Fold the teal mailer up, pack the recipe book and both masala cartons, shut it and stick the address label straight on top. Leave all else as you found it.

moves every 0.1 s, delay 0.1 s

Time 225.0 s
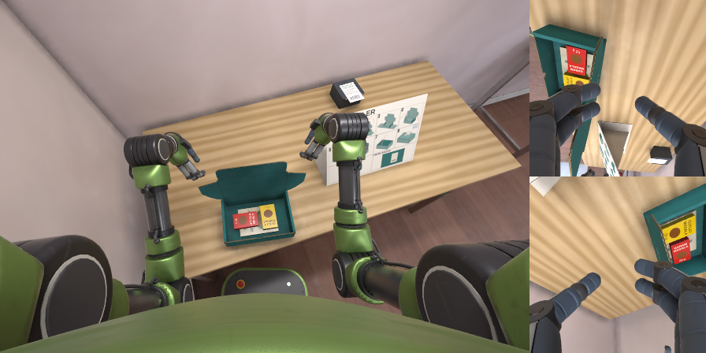C564 R536673361467594505479498402035t500473645i512526647m488526647e555653261 L447672346531595505472504596036t500527645i512474646m488474646e445654246 E500564

L507504534
L504502516502500499500
L501500504
hold
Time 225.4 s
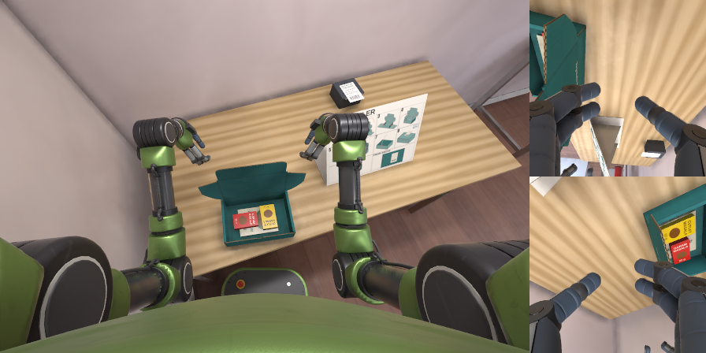C564 R536673361467594505479498402035t500473645i512526647m488526647e554653261 L449673357533594507473503596036t500527645i512474646m488474646e444654257 E500564

hold
B496498503
B485492511
B472484522
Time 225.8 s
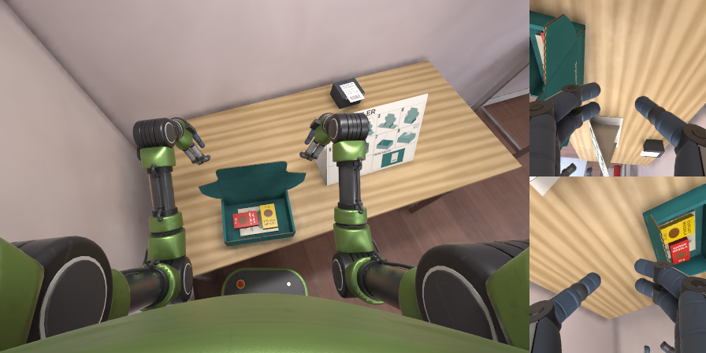C564 R536674361467594505479498402035t500473645i512526647m488526647e555653260 L449673357533594507472503596036t500527645i512474646m488474646e444654257 E500564

B462478529
B460477530
B466481525
B479488516
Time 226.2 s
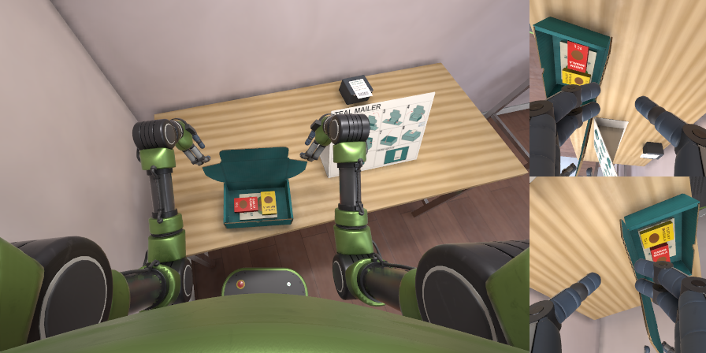C564 R536673361467594505479498402035t500473645i512526647m488526647e554653263 L449672357533594508472502596036t500527645i512474646m488474646e443654260 E500564

hold
hold
hold
hold
